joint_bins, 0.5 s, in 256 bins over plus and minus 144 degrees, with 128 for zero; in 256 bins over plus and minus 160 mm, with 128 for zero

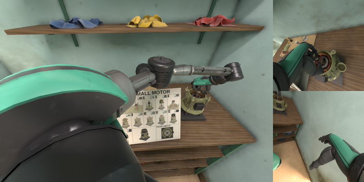R joints 114 105 -59 127 -72 100 -161, 259 -376 481, 0 0 -100, 99 14 0, 96, tips 15 -12 123, 21 106 124, 4 106 125, -13 107 122, -28 104 102. L joints 85 21 -89 50 52 -98 125, 636 260 192, 17 -2 -99, 4 -100 3, 18, tips 16 -24 107, 17 -68 108, 6 -45 63, -10 -43 56, -22 -42 51. Torso joints 415. Base. Head 57 39. Camera 50 72 585, 42 65 -63, 84 -55 -1

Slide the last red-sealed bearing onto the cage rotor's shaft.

128 128 128 128 128 128 128 255 128 128 128 128 128 128 128 128 128 128 128 128 128 128 128 127 128 128 127 128 129 128 7 128 128 128 128 128 128 128 128 128 128 128 128 128 128 128 128 128 128 128 128 128
